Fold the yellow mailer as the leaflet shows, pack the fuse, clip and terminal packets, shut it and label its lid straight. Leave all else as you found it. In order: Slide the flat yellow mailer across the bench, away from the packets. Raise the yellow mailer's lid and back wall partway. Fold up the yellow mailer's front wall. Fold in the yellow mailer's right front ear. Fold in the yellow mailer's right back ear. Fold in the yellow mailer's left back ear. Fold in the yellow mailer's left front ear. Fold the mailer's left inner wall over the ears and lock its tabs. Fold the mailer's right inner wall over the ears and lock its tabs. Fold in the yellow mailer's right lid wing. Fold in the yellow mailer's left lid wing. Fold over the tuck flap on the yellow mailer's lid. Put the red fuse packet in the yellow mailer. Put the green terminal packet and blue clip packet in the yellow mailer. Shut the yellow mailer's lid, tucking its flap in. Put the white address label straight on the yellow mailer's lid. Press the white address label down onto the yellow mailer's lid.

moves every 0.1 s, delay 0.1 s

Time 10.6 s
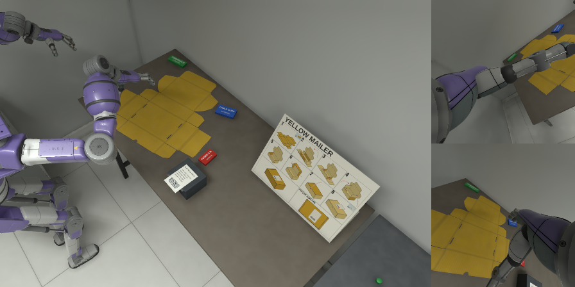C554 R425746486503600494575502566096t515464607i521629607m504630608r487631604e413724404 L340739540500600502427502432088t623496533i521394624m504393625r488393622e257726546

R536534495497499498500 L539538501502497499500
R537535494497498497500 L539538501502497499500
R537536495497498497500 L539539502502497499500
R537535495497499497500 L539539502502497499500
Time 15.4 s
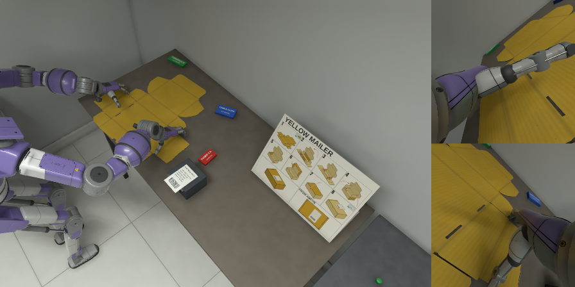C554 R451809469499599489561510578096t515464607i521629608m504631608r487631604e406748388 L382808540504599512432512427089t623497533i521391623m502395624r488393622e288761531

R472501493499503501500 L478501502499503500500i500508503m503495501
R471501493499503501500e498499487 L478501502500503500500i499509503m503500502
R471501493499503501500m501498501e498499488 L478501501500504501500i498508503m501504502
R472501493499503500500e497500489 L477501501499504501500i498508503
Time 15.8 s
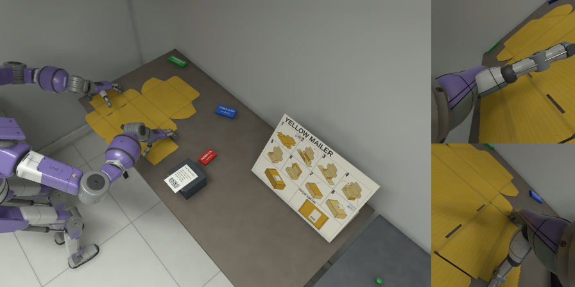C554 R439809466498599489565510575096t515464607i522629607m504632608r487631604e405748380 L373808540505599512428512431092t623497533i522392623m504389624r488393622e278759534

R472501494500503500500i499500500m500497501 L477502502499504501500i497508503
R473501494500503501500 L478502502499503501500i498510503
R475501494499503501500m500498501 L479503501500503501500m500501500
R477501495499503501500 L481503501500503501500i500504501
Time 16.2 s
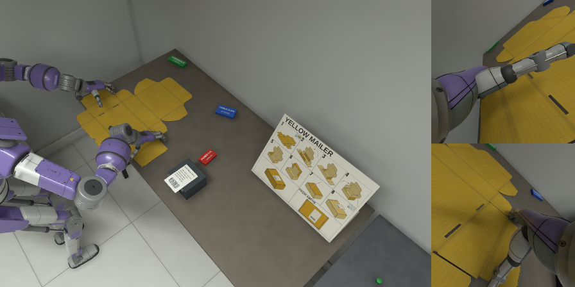C554 R427809463498599490569509572096t515464607i522629607m504630608r487631604e403749376 L364808541506599511425512435087t623497533i520397625m504393625r488393622e268756536

R479501496 L482503501499503502500i501500500
R482501496499502501500 L483503501i502495499
R483501496499502501500i500501500 L485503501499502501500i503492497
R489502497 L491503501i503493497
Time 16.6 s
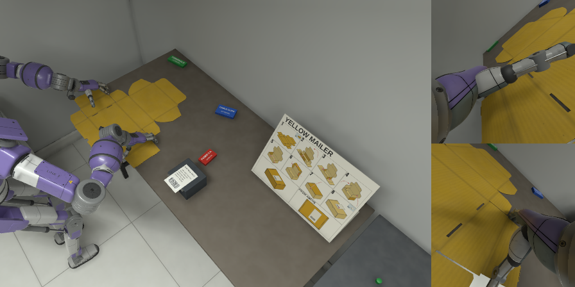C554 R418809461497599490571510569096t515464607i521629607m504630608r487631604e402750373 L356808541506599511422511439088t623497533i521395625m504394625r488393622e260753537

R495502499 L495502501i501497499
R498502500 Li499506502m499502501
Ri500499501 Li497507503m498504502
Ri501498501 Li497508503m498507503
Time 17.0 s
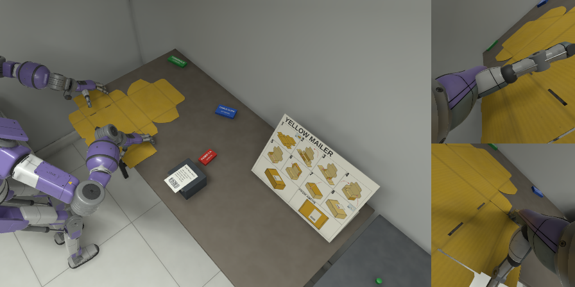C554 R415809460497599490572510568096t515464607i521631606m504631608r487631604e401750373 L354809541506599511421511440092t623497533i523389622m505391624r488393622e258752537

Li497508503m498508503
Rm501497502 Li497510503m499509502
Li498509503m500508501
Li499506502m501506499
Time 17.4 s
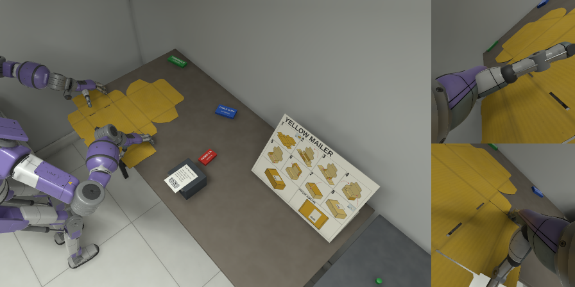C554 R415809460497599490572510569096t515464607i522630607m504631608r487631604e401750373 L354808541507599511421512440087t623497533i520395625m503394627r488393622e258752537

Ri499500500 Li499504501m500500499r499495499
Li501488496m500483496r498483493
Li502491497m500482496r497483492
Rm501497503 Li504493497m500482495r497483491
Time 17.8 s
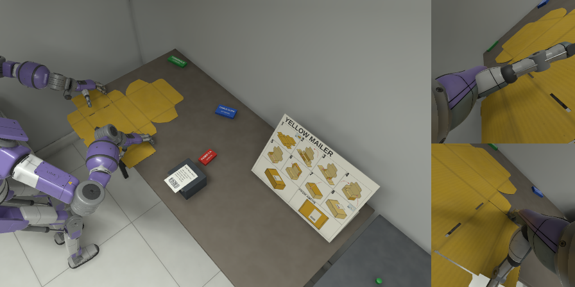C554 R415809460497599490572510569096t515464607i521630607m504631608r487631604e401750373 L354808541507599511421512440087t623497533i519396625m503394626r487387620e258752537

Li506493497m500482492r497484489
Rm501496503 Li506493496m500483491r498485488
R500502500499500501500m502496502 Li505493496m500486493r499486487
Li502493496m500491495r499490491
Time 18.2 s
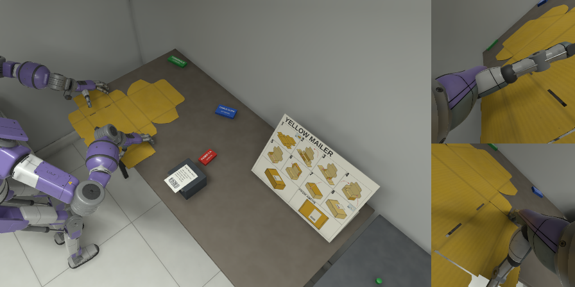C554 R415809460497599490572509568096t515464607i521630607m504631608r487631604e401750373 L354809541506599511421511440096t623497533i525385620m503369617r483365607e258752537

Li499489493m500493496
Li498488492m501493495
Li499489492m501493495
Li500489491m501494496
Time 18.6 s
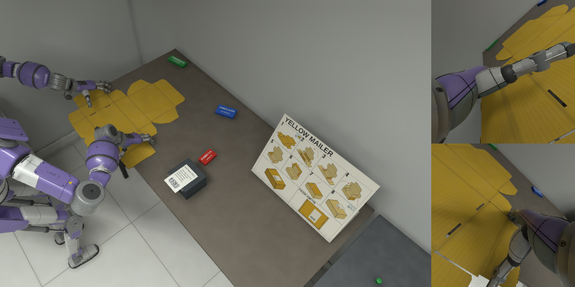C554 R415809460497599490573509568096t515464607i521630607m504631608r487631604e401750373 L354809541506599510421511440096t622497533i526376615m503359611r482355598e258752537

Li501490491m501495497
R500501500t500501501i500499501m501496503r500498501 Li501491491m501496497
R501488505502498501500t500506506i500493506m500492506r500493506 L499500508500505498500i501493492m500495496
R501470511505496502500t500512510i500488510m500487510r500488510 L497500519500513495500m500496496
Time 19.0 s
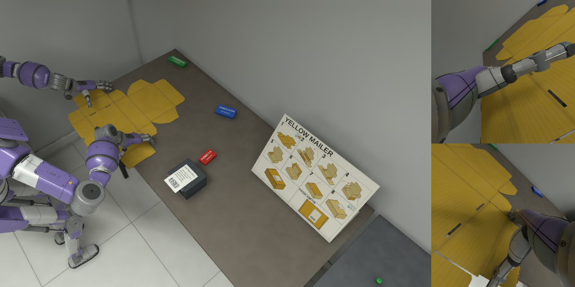C554 R415809460497599489573509568096t515464607i521630607m504631608r487631605e401750373 L354809541506599510421511440096t622497533i526362604m504351606r482355598e258752537

R489466518506491501500i500488510m499488510r500488509 L496500526499517494500
R469478521505486499500t500509506i500487509m500489508r500487509e504498508 L497501526499519495500
R456489523504483498500t500505503i500493504m500495503r500495504e502505513 L500503524499519496500
R454492523503483498500t500504502i500493504m500494503r500496503e500509517 L502504522499520498500
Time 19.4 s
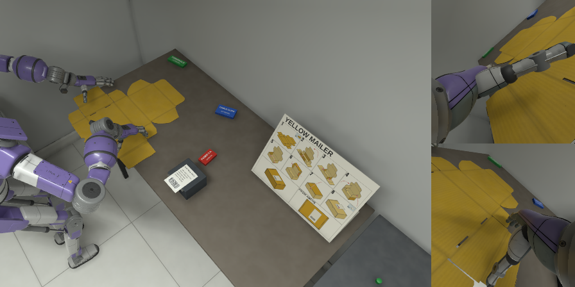C554 R409798467497600496564505577096t515476616i521616618m504616620r487617615e403748374 L353809550514599507410516458096t622497532i527357597m504347602r482355598e252745539

R460496522502485499500t500504502r500496502e499511519 L503504519500518499500
R469502520501489499500t500505502r500496502e498511520 L503503516500514499500
R474505519501491499500t500503501i500495502m500498501e498511520 L502504514500512499500
R474507520501491500500t500497498i501500500m500500501 L503502515500513499500
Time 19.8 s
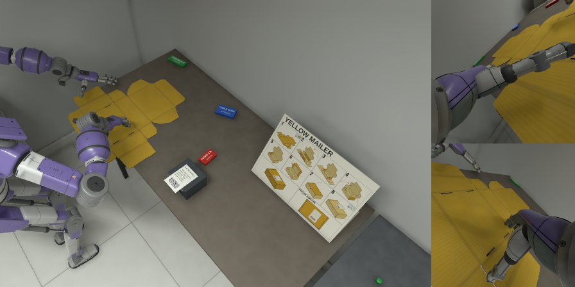C554 R393797476500600499546501589096t515482620i521610622m504611623r487612619e402752382 L354811558517598503403518482096t622497532i527357597m504347602r482355598e255738542

R474509522501491500500t500501500i500499500 L503503515500513500500
R474510523501491499500t500515504i500493502m500496501 L504503514500514500500e510517496
R474513524500491499500t500502502i500501500m500500499 L506506514498516500500
R473514523500491499500t500504501i500498501m500498500 L510509513495517501500
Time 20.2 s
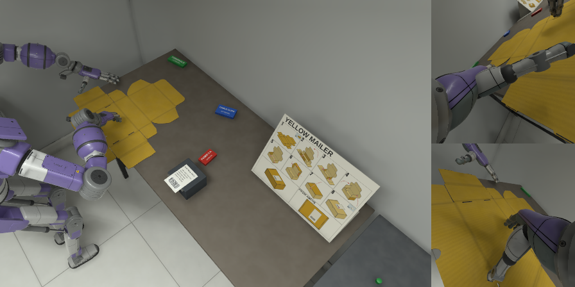C554 R382800485501600500534499594096t515485620i521607623m504610624r487611619e401758392 L356812565518598500402518501096t622497532i527357597m504347602r482355598e260739543

R481515517500493500500t500493498i500505498m500502499 L514509512494516501500
R492514508 L515510511494515501500
R499512501501500499500 L512508510494512501500
R499509498504500496500m500501500 L508504505496508501500
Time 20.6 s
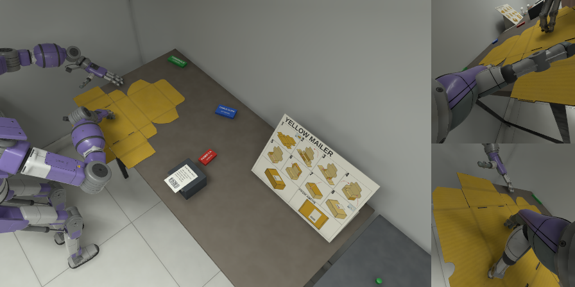C554 R374806492502600500525499597096t515485621i521608622m504610623r487611620e398762399 L361816569516598488404518522096t622497532i527357597m504347602r482355598e277748541

R498507497507500492500
R498506497508500490500t500504501i500498501
R498506497508500490500t500512503i500494502m500498500e493508489
R499506497508500490500t501518505i500490503m500496501e493507489
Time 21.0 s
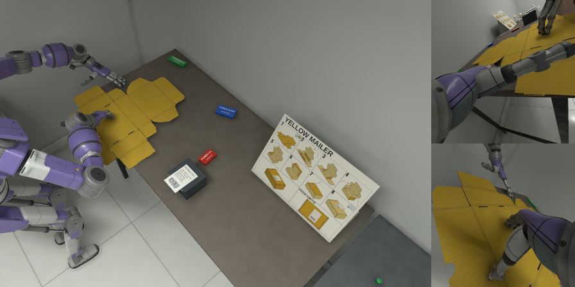C554 R374807492512599509524488596096t514483620i521609622m504610623r487611620e395765396 L362816570514597483406519528096t622497532i527357597m504347602r482355598e287748539

R499506498508500491500t501516504i500492502e493508489
R500506499506500494500
R501506499503500497500t501513503i500497501 L500501501
Rt501508502i500500501m501497501
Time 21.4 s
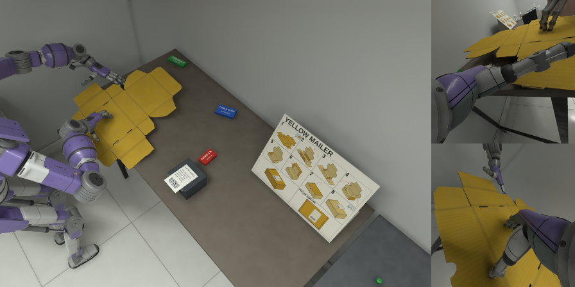C554 R373807492524595520522475594096t514487622i521604624m503610623r487611620e393768392 L362817570514598483406518528096t622497532i527357597m504347602r482355598e287749539

R503506501t501505502i500501500m501498501
Rt501503501i500502499m501499501
Rt501501501i500503499
Rt501501500
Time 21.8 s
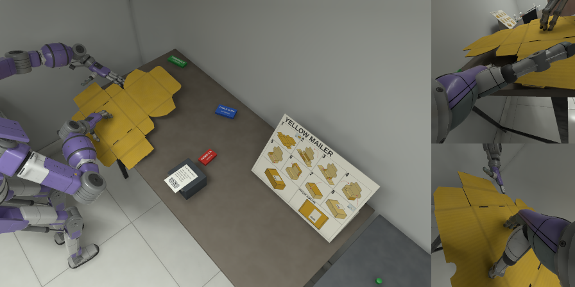C554 R373807492525595520521474594096t514487622i521604624m503609623r487611620e392768392 L362816570514598483406518528096t622497532i527357597m504347602r482355598e287748539

Rt501500500i500503499m501500500
L501501501
Rt501500500m500501500
hold
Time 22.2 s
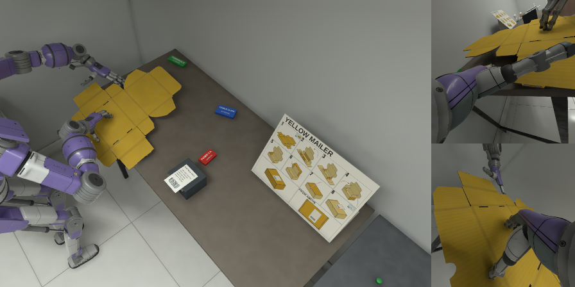C554 R373807492525595520521474594096t514485621i521608623m504609623r487611620e392768392 L362817570514598483406518528096t622497532i527357597m504347602r482355598e287749539

Ri500501500
Rt501500500
hold
R501500500 L501501501
hold
R501501501 L501500500
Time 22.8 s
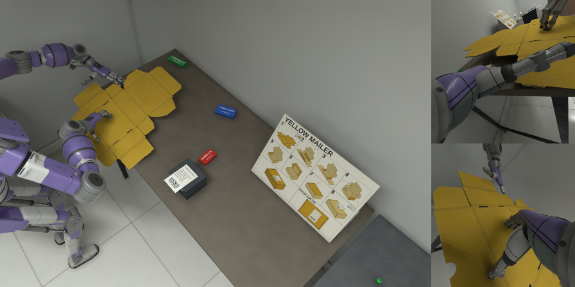C554 R373807492525595520521475594096t514485621i521609623m503609623r487611620e392768392 L362817570514598483406518528096t622497532i527357597m504347602r482355598e287749539

Rt501500500
hold
R500500500500500500500
hold
